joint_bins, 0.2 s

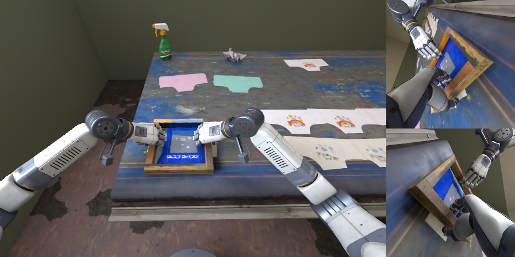R joints 32 29 -39 109 56 -72 -50, 518 -58 24, 39 0 -92, -1 100 0, 37, tips 15 21 124, 21 73 126, 5 73 125, -12 73 122, -28 75 109. L joints 33 48 -41 111 72 -61 -56, 514 159 24, 39 0 -92, -1 100 0, 37, tips 15 -21 124, 21 -73 125, 4 -73 125, -13 -73 122, -27 -75 110. Torso joints 647. Base. Head 0 49. Camera 128 0 556, 66 0 -75, 0 -100 0

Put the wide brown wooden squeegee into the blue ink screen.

132 128 129 131 130 123 132 113 128 125 128 128 130 128 127 130 128 128 131 128 127 130 128 132 129 130 131 131 123 131 111 128 130 128 128 125 129 128 125 128 128 125 128 128 125 128 128 128 128 128 128 128
